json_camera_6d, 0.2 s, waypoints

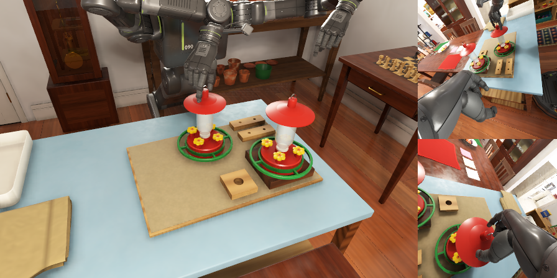R -12 -138 822, -2 79 61, -39 55 -74, 41, tips 15 8 125, 15 86 126, 7 43 74, -10 41 65, -22 40 59. L 390 -315 991, -15 72 68, 55 -51 66, 26, tips 15 -18 124, 15 -76 126, 6 -44 74, -10 -40 66, -21 -39 59. Base. Camera 1405, 1 -79 -61
{"right": {"position": [-0.012, -0.138, 0.822], "rotation": [0.920, 0.255, -0.298, -0.391, 0.553, -0.736], "gripper": 0.041, "thumb": [0.015, 0.008, 0.125], "index": [0.015, 0.086, 0.126], "middle": [0.007, 0.043, 0.074], "ring": [-0.010, 0.041, 0.065], "little": [-0.022, 0.040, 0.059]}, "left": {"position": [0.390, -0.315, 0.991], "rotation": [-0.820, -0.476, 0.318, 0.552, -0.507, 0.662], "gripper": 0.026, "thumb": [0.015, -0.018, 0.124], "index": [0.015, -0.076, 0.126], "middle": [0.006, -0.044, 0.074], "ring": [-0.010, -0.040, 0.066], "little": [-0.021, -0.039, 0.059]}, "base": [0.000, 0.000, 0.000]}

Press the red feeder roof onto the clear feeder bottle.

{"right": {"position": [-0.012, -0.145, 0.817], "rotation": [0.920, 0.254, -0.298, -0.391, 0.553, -0.736], "gripper": 0.041, "thumb": [0.015, 0.009, 0.125], "index": [0.015, 0.085, 0.126], "middle": [0.007, 0.043, 0.074], "ring": [-0.010, 0.040, 0.066], "little": [-0.021, 0.040, 0.059]}, "left": {"position": [0.390, -0.315, 0.991], "rotation": [-0.820, -0.476, 0.318, 0.552, -0.507, 0.662], "gripper": 0.027, "thumb": [0.015, -0.018, 0.124], "index": [0.015, -0.075, 0.126], "middle": [0.006, -0.044, 0.074], "ring": [-0.010, -0.040, 0.066], "little": [-0.021, -0.039, 0.059]}, "base": [0.000, 0.000, 0.000]}
